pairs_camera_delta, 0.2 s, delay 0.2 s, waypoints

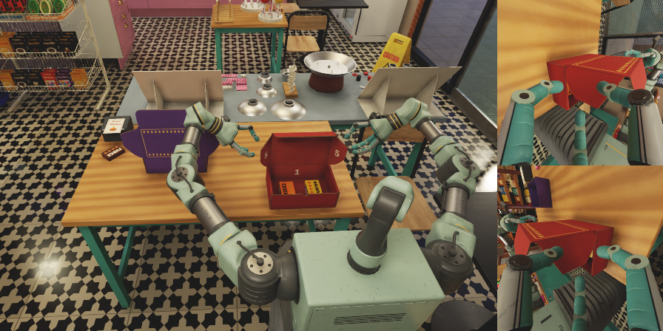R 402 -80 1265, -79 49 37, 56 82 12, 60, tips 0 -38 147, 33 19 147, -33 19 147. L 8 -69 1246, 78 44 45, 52 -85 -7, 59, tips 0 37 146, 33 -19 147, -32 -18 146. Base. Camera 985, 1 -74 -67

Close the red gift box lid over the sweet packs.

R: position x=-24 y=-15 z=+15 rotation rx=+3.6 ry=-0.8 rz=-2.7 grip=-1 thumb thumb_x=+0 thumb_y=+1 thumb_z=+0 index index_x=-1 index_y=+0 index_z=+0 middle middle_x=+0 middle_y=+0 middle_z=+0 | L: position x=+22 y=-16 z=+16 rotation rx=+3.3 ry=+0.3 rz=+3.0 grip=+1 thumb thumb_x=+0 thumb_y=-1 thumb_z=+0 index index_x=+0 index_y=+0 index_z=+0 middle middle_x=-1 middle_y=+0 middle_z=+0 | base forward=+0 left=+0 turn_left=+0.0
